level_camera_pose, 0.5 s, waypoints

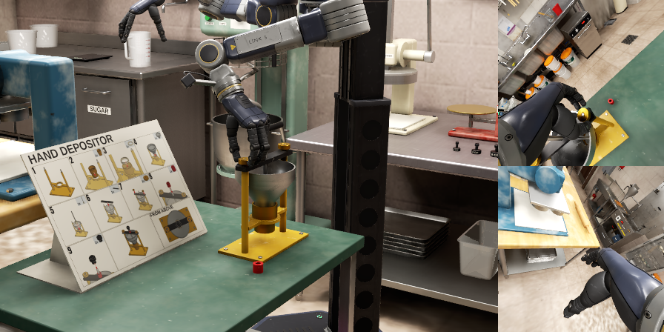R -311 222 2275, 0 100 0, -97 0 -25, 96, tips 15 -12 123, 21 106 124, 4 106 125, -13 107 122, -28 104 102. L -7 412 1595, 0 100 0, -73 0 68, 31, tips 15 -24 124, 24 -70 125, 6 -70 125, -10 -40 64, -21 -39 58. Base. Camera 1419, 0 26 97, 100 0 0
R422555819500600500403500475096t500500500i500500500m500500500r500500500l500500500 L498603649500600500427500568031t500500500i500500500m500500500r500500500l500500500 B500500500

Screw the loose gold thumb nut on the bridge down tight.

L498603649501600500423500564008t501479494i498512498m499511497r500500501
